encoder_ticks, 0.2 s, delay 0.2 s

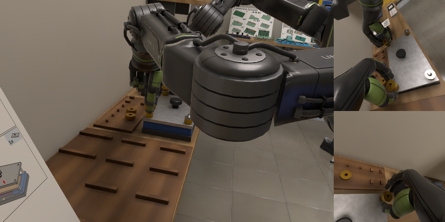R joints 112 32 -115 115 67 -85 115, 484 -146 78, 0 -1 -100, 86 -51 1, 32, tips 15 23 124, 24 70 125, 6 70 125, -10 40 66, -22 39 59. L joints 81 34 -78 95 95 -64 -20, 484 36 76, 0 1 -100, -21 98 1, 32, tips 15 -23 124, 24 -70 125, 7 -70 125, -9 -40 66, -22 -40 59. Torso joints 333. Base. Camera 330 717 327, 15 -92 -35, -98 -20 10
3322,2407,735,3353,2805,1082,3356,32,15,23,124,24,70,125,6,70,125,-10,40,66,-22,39,59,2974,2433,1165,3126,3132,1325,1821,32,15,-23,124,24,-70,125,7,-70,125,-9,-40,66,-22,-40,59,333,0,0,2048

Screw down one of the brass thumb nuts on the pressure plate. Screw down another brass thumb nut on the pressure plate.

3345,2564,698,3400,2754,1408,2876,32,15,23,124,24,69,125,6,70,125,-10,40,65,-21,39,59,2985,2443,1133,3298,2755,1270,2523,32,15,-23,124,24,-70,125,6,-71,125,-9,-41,66,-22,-40,59,333,0,0,2048
